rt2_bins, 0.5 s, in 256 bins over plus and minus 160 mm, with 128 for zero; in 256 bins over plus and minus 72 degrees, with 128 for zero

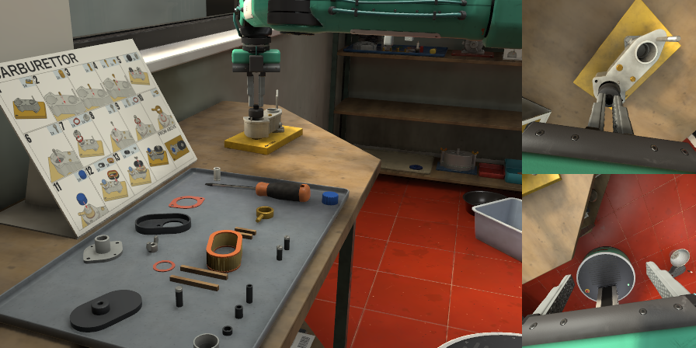R 487 -118 259, 0 0 -100, 0 -100 0, 110. L 727 139 113, -1 1 -100, -79 -62 0, 12. Base. Camera -62 1171 404, 56 -75 -34, -80 -60 1

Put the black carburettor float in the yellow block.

0 128 128 128 128 128 128 0 128 128 119 128 128 128 255 128 128 128
